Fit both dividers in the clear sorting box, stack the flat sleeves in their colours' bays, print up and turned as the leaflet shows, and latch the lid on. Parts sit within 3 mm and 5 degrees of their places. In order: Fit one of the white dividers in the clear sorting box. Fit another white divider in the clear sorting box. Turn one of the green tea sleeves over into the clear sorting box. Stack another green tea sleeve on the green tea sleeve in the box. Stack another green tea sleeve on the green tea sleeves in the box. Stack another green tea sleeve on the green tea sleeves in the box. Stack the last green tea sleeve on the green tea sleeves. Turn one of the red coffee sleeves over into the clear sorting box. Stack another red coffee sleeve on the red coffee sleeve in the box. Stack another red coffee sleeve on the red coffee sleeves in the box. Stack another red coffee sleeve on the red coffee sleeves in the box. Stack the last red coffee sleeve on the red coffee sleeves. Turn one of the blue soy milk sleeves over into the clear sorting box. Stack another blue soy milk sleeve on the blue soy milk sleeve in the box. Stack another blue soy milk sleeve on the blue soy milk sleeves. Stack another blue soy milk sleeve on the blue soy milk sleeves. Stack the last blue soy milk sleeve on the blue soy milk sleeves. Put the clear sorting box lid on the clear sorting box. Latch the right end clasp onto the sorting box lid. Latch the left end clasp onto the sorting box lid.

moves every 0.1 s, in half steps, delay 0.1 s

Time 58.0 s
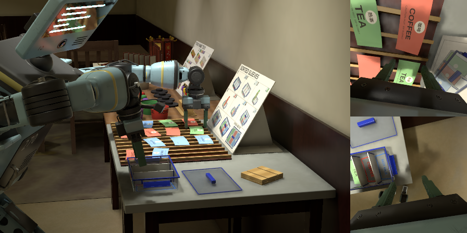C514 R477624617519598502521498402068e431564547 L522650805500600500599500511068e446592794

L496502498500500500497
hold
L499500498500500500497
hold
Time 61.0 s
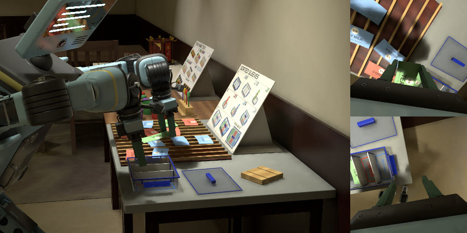C514 R477624617519598502521498402068e431564547 L495628701516599503546496411056e465583773

L476496406502532496500e534488424
L484508438500520497500
L492522471500510500500
L498520491
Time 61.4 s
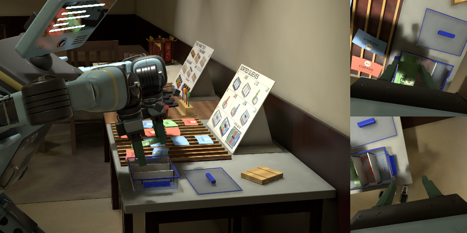C514 R477623617519598502521498402068e431564547 L491628681519598501524497403056e472581757

hold
hold
hold
hold
hold
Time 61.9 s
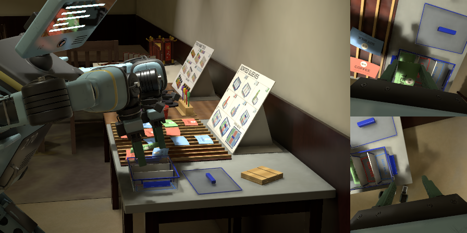C514 R477624617519598502521498402068e431564547 L490630680518598501523497403056e473582756

hold
L503514500500500497500
L507528502499500496500
L506536501
L503536500
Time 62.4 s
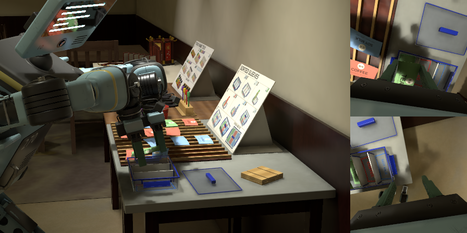C514 R477624617519598502521498402068e431564547 L491634681520598500523496403056e473584757

L500532500
L499522498
L499512498
L500502500500500500512
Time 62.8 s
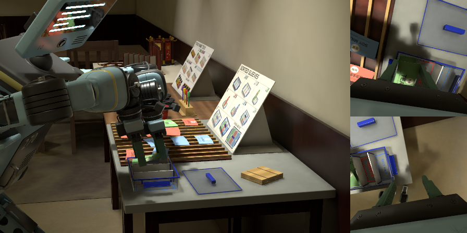C514 R477624617519598502521498402068e431564547 L491640680520598500523496403056e473587757

hold
hold
L500500500
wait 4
L500478503
